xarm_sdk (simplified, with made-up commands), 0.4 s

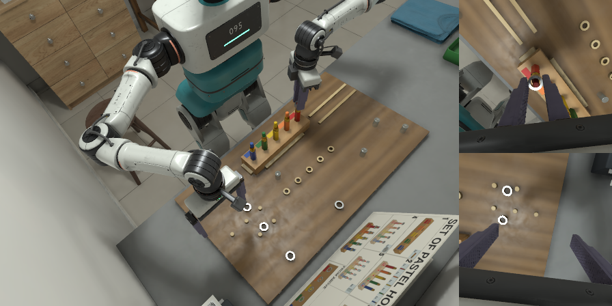R 494 -358 175, 0 0 -100, 6 -100 0, 128. L 347 73 151, -3 -6 -100, 90 -44 0, 26. Base. Camera 809 -448 970, -48 24 -84, 62 77 -14
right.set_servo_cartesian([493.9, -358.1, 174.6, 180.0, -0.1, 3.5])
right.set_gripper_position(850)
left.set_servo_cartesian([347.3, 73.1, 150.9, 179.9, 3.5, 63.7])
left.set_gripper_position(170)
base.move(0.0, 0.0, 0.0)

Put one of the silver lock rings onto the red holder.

right.set_servo_cartesian([494.3, -357.9, 174.6, 180.0, -0.1, 3.5])
left.set_servo_cartesian([348.5, 73.9, 140.4, 179.8, 3.6, 63.7])
left.set_gripper_position(119)
